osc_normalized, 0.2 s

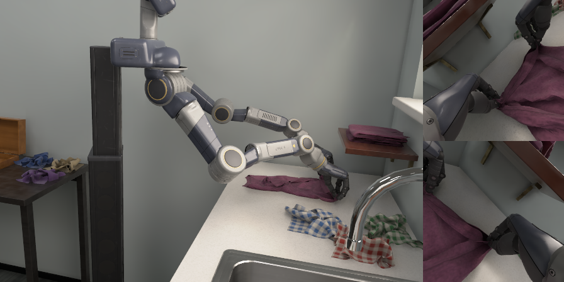R 689 -236 943, 20 -3 -98, 97 -11 20, 0, tips 14 43 124, 22 49 125, 3 48 126, -12 47 121, -28 49 109. L 742 -36 937, 18 -17 -97, -72 65 -24, 0, tips 13 -39 126, 22 -52 126, 5 -53 127, -13 -48 122, -28 -50 109. Base. Camera 12 -1367 1442, 18 95 -25, 98 -18 5

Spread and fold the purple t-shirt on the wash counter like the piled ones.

[0.000, 0.000, 0.000, 0.000, 0.000, 0.000, 1.00, 0.000, 0.000, 0.000, 0.000, 0.000, 0.000, 0.000, 0.000, 0.000, 0.000, 0.000, 0.000, 0.000, 0.000, 0.000, 0.000, 0.000, 0.000, 0.000, 0.000, 0.000, 0.76, -0.025, 0.318, 0.125, 0.014, -0.237, 0.062, -0.006, -0.176, 0.032, -0.006, -0.140, 0.006, 0.005, -0.115, 0.006, 0.000, 0.000, 0.000]
